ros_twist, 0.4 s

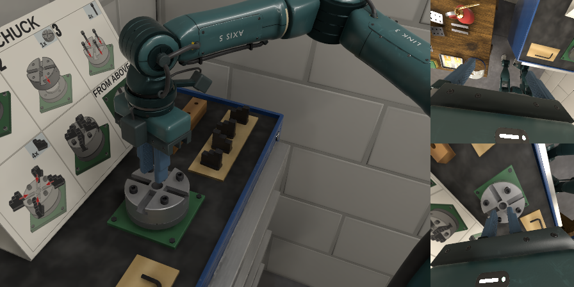R 500 -153 98, 0 0 -100, -96 29 0, 22. L 435 259 286, 0 0 -100, 0 -100 0, 110. Base. Camera 245 276 552, 27 -73 -63, -92 -38 6

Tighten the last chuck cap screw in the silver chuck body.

right_twist: {linear: {x: -0.042, y: -0.045, z: -0.001}, angular: {x: -0.01, y: 0.00, z: 1.95}}
right_gripper: {position: 0.022}
left_twist: {linear: {x: 0.000, y: 0.000, z: 0.000}, angular: {x: 0.00, y: 0.00, z: 0.00}}
left_gripper: {position: 0.110}
cmd_vel: {linear: {x: 0.000, y: 0.000}, angular: {z: 0.000}}
